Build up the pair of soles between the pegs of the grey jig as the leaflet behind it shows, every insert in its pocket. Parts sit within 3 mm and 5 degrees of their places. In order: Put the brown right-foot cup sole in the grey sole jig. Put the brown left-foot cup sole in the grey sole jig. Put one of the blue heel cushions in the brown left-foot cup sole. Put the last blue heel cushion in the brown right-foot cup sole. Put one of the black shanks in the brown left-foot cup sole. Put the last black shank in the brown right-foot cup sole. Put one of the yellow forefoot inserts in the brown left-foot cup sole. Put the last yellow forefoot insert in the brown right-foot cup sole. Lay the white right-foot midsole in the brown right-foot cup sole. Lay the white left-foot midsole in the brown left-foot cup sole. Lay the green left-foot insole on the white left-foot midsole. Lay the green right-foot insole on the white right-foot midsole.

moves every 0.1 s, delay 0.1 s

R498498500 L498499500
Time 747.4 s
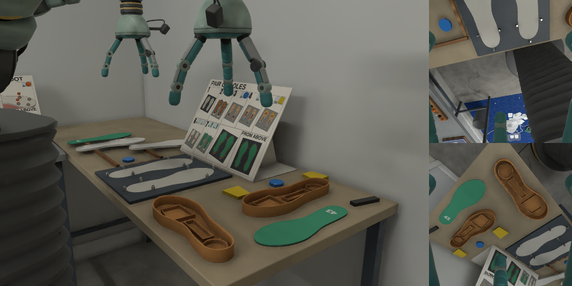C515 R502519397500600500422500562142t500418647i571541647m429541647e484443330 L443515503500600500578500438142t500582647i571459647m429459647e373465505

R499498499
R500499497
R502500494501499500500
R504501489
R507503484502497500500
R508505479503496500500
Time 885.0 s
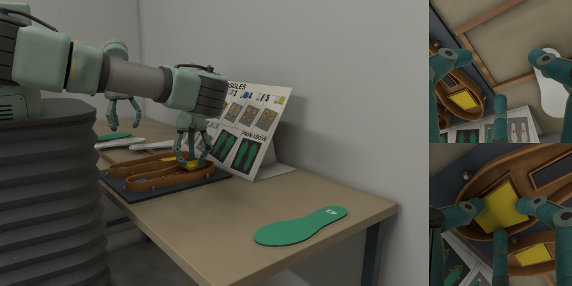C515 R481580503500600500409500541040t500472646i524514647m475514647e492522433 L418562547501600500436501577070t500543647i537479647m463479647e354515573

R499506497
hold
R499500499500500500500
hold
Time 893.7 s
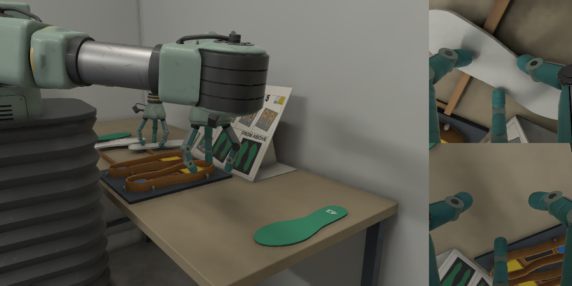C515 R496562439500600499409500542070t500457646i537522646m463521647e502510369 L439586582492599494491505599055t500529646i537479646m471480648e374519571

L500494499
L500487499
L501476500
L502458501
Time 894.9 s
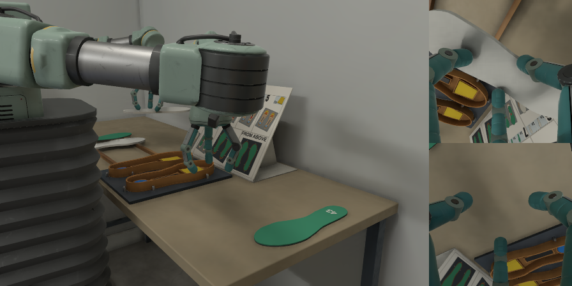C515 R496562439500600499409500542070t500457646i537522646m463521647e502510369 L436549570494600495491504599055t500529646i537479646m472480649e370500574

L468494429500499499500
L468498428
L470499427500499499500
L477499425
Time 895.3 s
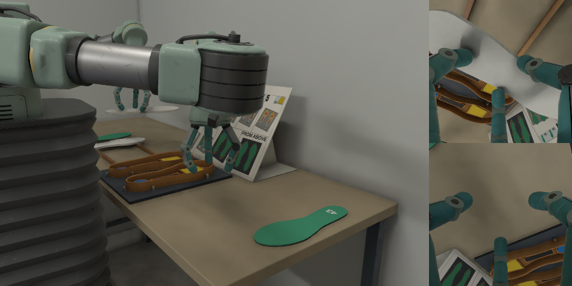C515 R496562439500600499409500543070t500457646i537522646m463521647e502510369 L426547548495600496490503599055t500529646i537479646m472480649e365503574

L487499424499500498500
L503499424499500498500
L518500427
L533499432500499499500
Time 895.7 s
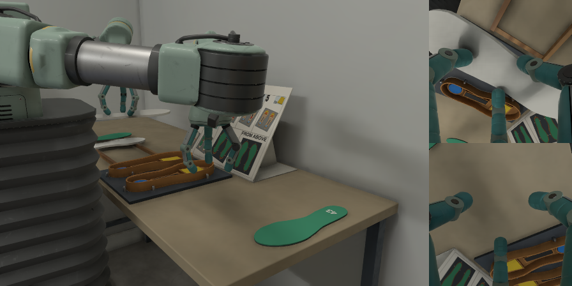C515 R495562439500600499409500543070t500457646i537522646m463521647e502510369 L425547526497600496490503599055t500529646i537479646m472480649e376507572

L544499437500499499500
L551498442
L554499444500499498500e576507462
L554503446
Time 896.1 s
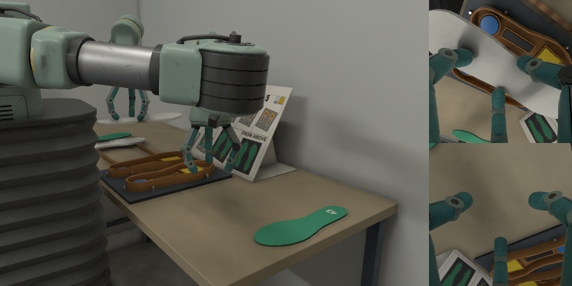C515 R496562439500600499409500542070t500457646i537522646m463521647e502510369 L442547505498600497489503599055t500529646i537479646m472480649e402509563

L553510447
L548524452500500498500
L541539459
L528554471e520532475
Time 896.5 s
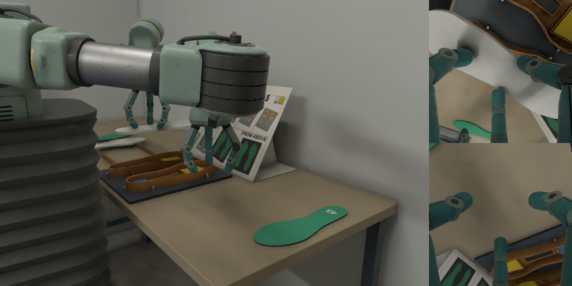C515 R496562438500600499409500542070t500457646i537522646m463521647e502510369 L455553491498600497489503599055t500529646i537479646m472480649e419513550

L516562482500499498500e507537483
L507561491
L501553496
L499536498
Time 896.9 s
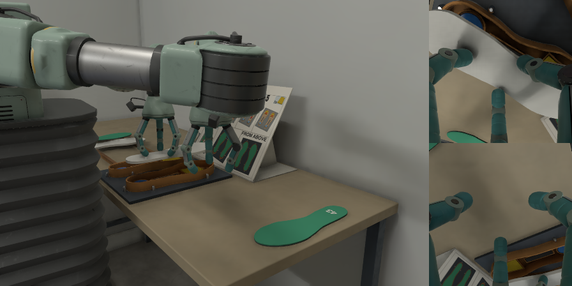C515 R496562438500600499409500543070t500457646i537522646m463521647e502510369 L460572487499600497488503599055t500529646i537479646m472480649e421524545

hold
hold
hold
hold
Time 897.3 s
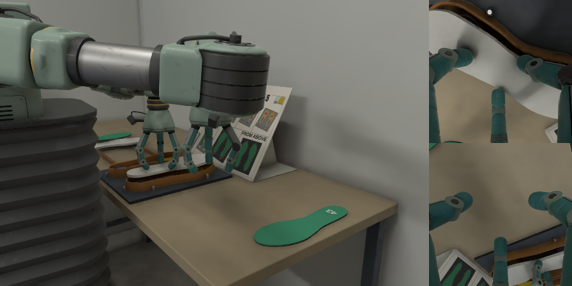C515 R496562438500600499409500542070t500457646i537522646m463521647e502510369 L460577486500600497488503599055t500529646i537479646m472480649e420527545

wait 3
L499498501
hold
hold
L499503502499501499500
L499506503
L499507503
L499504502499500499500
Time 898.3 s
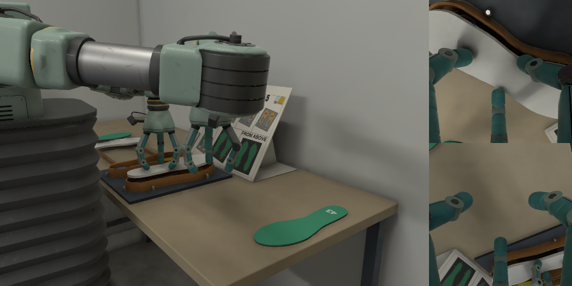C515 R496562438500600499409500543070t500457646i537522646m463521647e502510369 L460578487501600496488504599055t500529646i537479646m472480649e419529545

hold
hold
hold
L498499500
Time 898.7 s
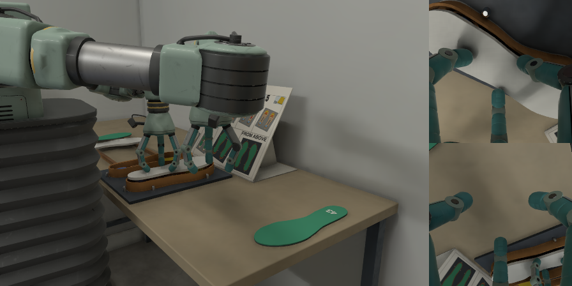C515 R496562438500600499409500542070t500457646i537522646m463521647e502510369 L460579487501600495488505599055t500529646i537479646m472480649e418529546

L498501499
L498504499
L498507499
L499506500
L499504500
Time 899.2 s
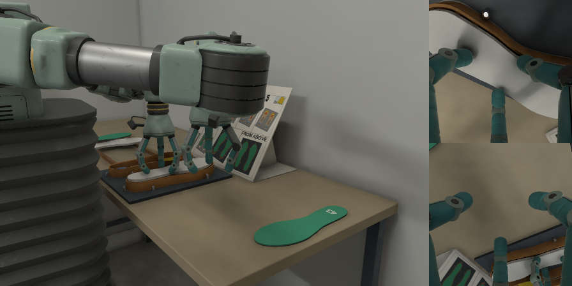C515 R496562438500600499409500542070t500457646i537522646m463521647e502510369 L460581487501600495488505599055t500529646i537479646m472480649e418531545

hold
hold
hold
hold
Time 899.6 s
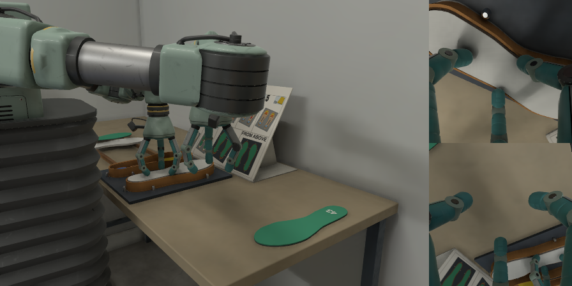C515 R496562438500600499409500542070t500457646i537522646m463521647e502510369 L460581487501600495488505599055t500529646i537479646m472480649e417531545

Lt500501500m503504499
Lt500499500m501500500
Lt500501500i501499500m498499500
Lt500503500i503498500m497498500
Lt500508500m493497499
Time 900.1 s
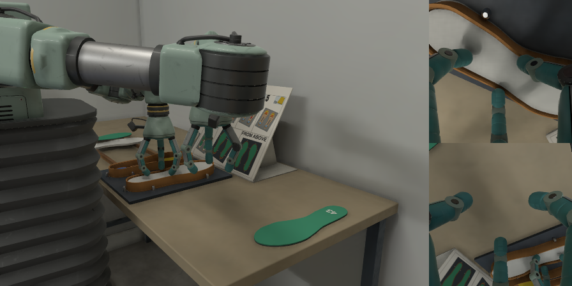C515 R496562438500600499409500542070t500457646i537522646m463521647e502510369 L460581487501600495488505599057t500531646i538478646m471480649e417531545

Li501500500m495500498
Li498502500m498501498
Lt500502500i496503500m500502499
L498497500i494503500
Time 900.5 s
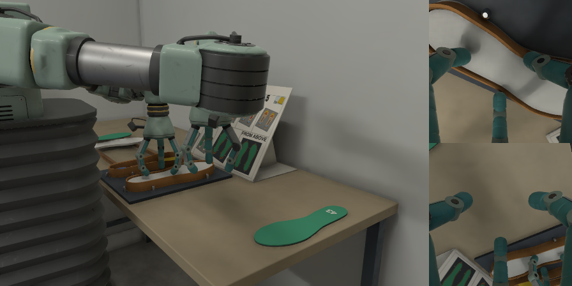C515 R496562438500600499409500542070t500457646i537522646m463521647e502510369 L460581487501600495488505599064t500537646i538479646m467480647e417531545

L498493500
L498487501
L499481501
L499481501
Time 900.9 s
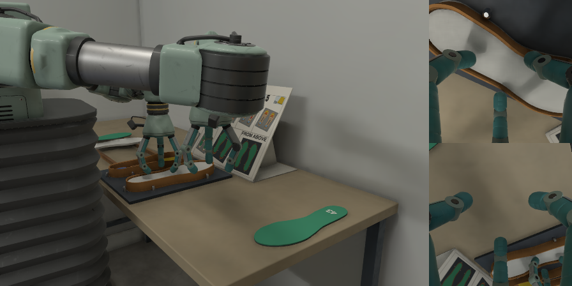C515 R496562438500600499409500542070t500457646i537522646m463521647e502510369 L460579487501600495488505599061t500538646i533481647m467480647e418529546

L499486501
hold
hold
hold
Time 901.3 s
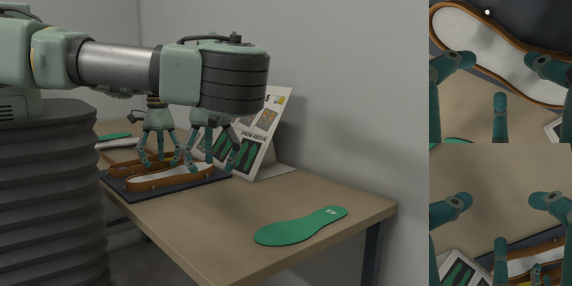C515 R496562438500600499409500542070t500457646i537522646m463521647e502510369 L460575487501600495488505599061t500538646i533481647m467480647e419527546

hold
L493489508t500505500i504498500m496498500
L486480518
L475478533500501500500
L465484544
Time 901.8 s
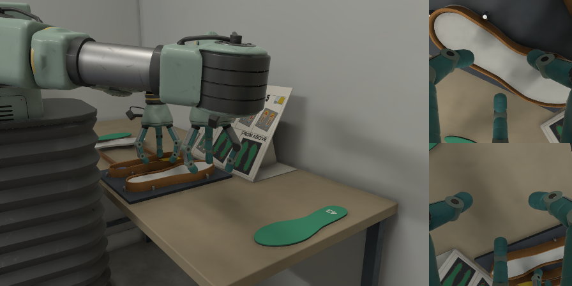C515 R496562438500600500409500542070t500457646i537522646m463521647e502510369 L457571491501600495489505599068t500542646i536479646m464479647e415524550

L458491553500501501500
L455496556
L454498557
L454499557501500501500
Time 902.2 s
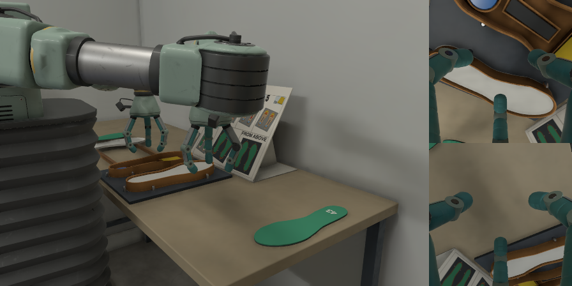C515 R496562439500600499409500542070t500457646i537522646m463521647e502510369 L444570508501600495489505599069t500543646i537479646m463478647e398521563

L454499557
L454499557
L454499557501500501500
L455499557
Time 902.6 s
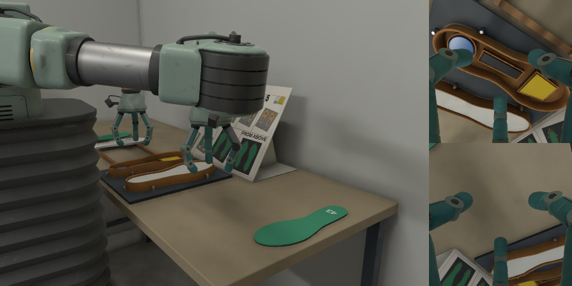C515 R496562439500600499409500543070t500457646i537522646m463521647e502510369 L429570528500600496489504599069t500543646i537479646m463478647e375518571

L455499557501501501500
L455499557
L455499557501501501500
L455499557
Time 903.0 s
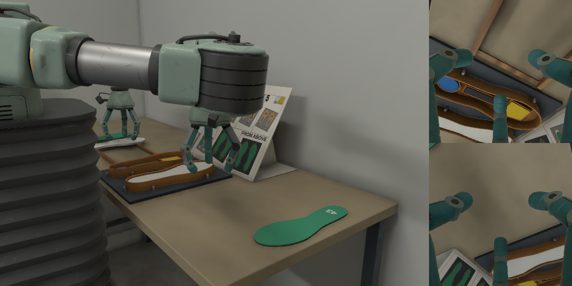C515 R496562439500600499409500543070t500457646i537522646m463521647e502510369 L417570544499600497490503599069t500543646i537479646m463478647e353513573

L455499557501500502500
L455499557
L455500557
L455501557
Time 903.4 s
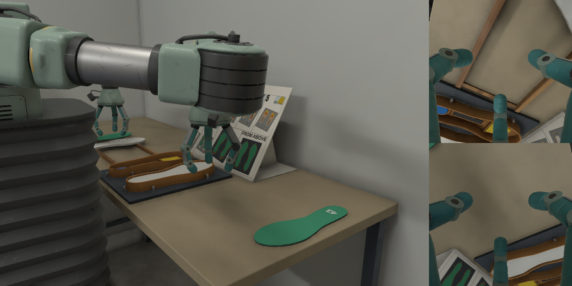C515 R496562439500600499409500543070t500457646i537522646m463521647e502510369 L404570562498600497490503599069t500543646i537479646m463478647e335508571

L455504555
L458508552501501501500
L466515540
L476521527
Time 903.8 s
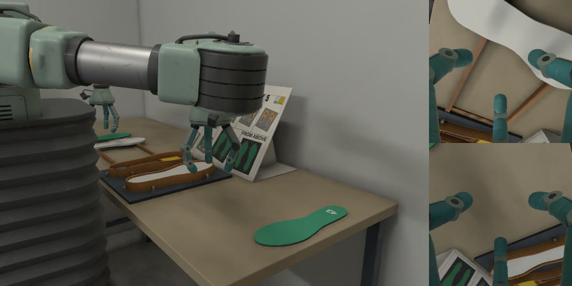C515 R495562439500600499409500543070t500457646i537522646m463521647e502510369 L391572579497600497491503600069t500543646i537479646m463478647e323504568

R500499499 L487518514501500500500
L494511506
hold
L499500499
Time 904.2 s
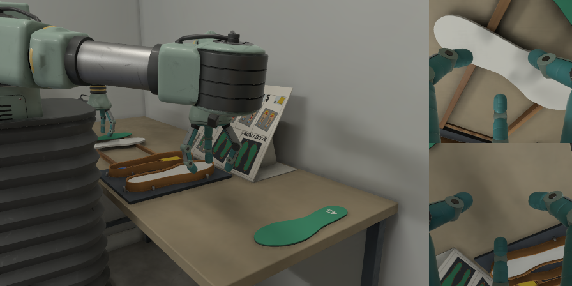C515 R496562439500600499409500543070t500457646i537522646m463521647e502510369 L388577583497600498491502600069t500543646i537479646m463478647e322504567

hold
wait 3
L501498497
hold
hold
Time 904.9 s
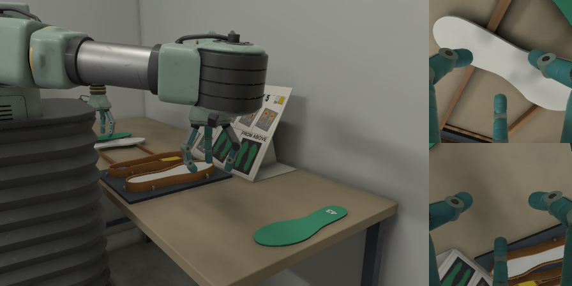C515 R496562439500600499409500542070t500457646i537522646m463521647e503510369 L388577583497600498491502600069t500543646i537479646m463478647e322504567

hold
hold
L499510498
L499520498
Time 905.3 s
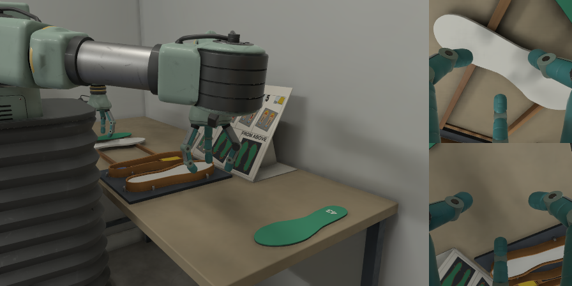C515 R496562439500600499409500542070t500457646i537522646m463521647e503510369 L388578583497600498491502600069t500543646i537479646m463478647e322504567

L499526498
L499523498
L499515498
hold
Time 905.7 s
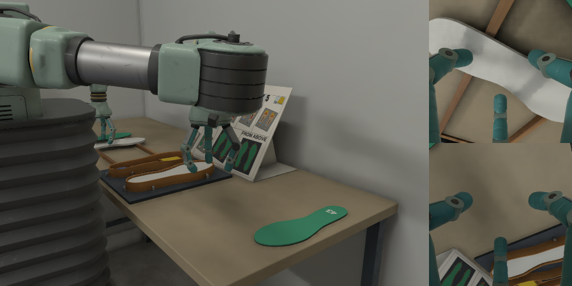C515 R496562439500600499409500542070t500457646i537522646m463521647e502510369 L388585582497600498491502600069t500543646i537479646m463478647e323506567

hold
hold
hold
Lt500490501m506504501
hold
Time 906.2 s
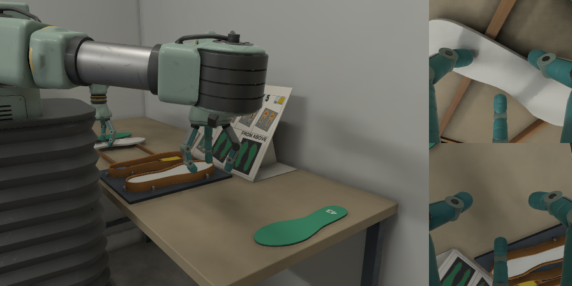C515 R496562439500600499409500542070t500457646i537522646m463521647e502510369 L387586582497600498491502600064t500538647i537479646m465480647e323507568

Lt500490500m507504500
Lt500492499m507504499
Lt500489498m508504499
Lt500489498
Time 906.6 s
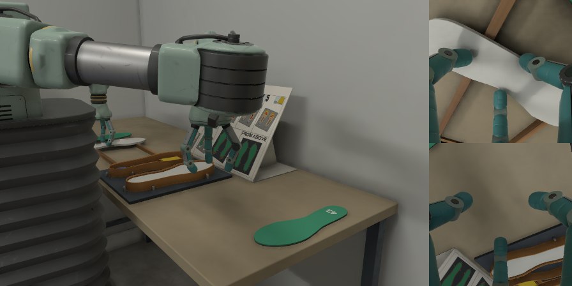C515 R496562439500600499409500543070t500457646i537522646m463521647e502510369 L388586582497600498491502600056t500531647i537478646m471482647e323507568

Lt500489498m506505500
hold
Lt500493497
hold
hold
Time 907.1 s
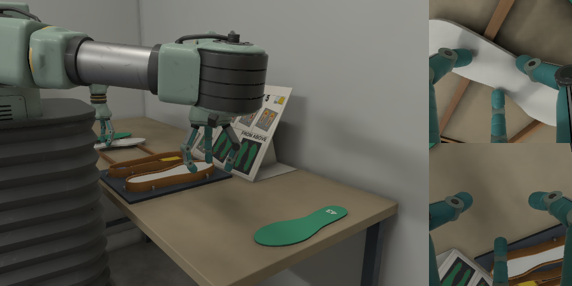C515 R496562439500600499409500542070t500457646i537522646m463521647e503510369 L388586582498600498490502600055t500528646i537478646m471480648e323506567

L499499499
L499498499
L499497499
L500495499
L500488499
L502479497
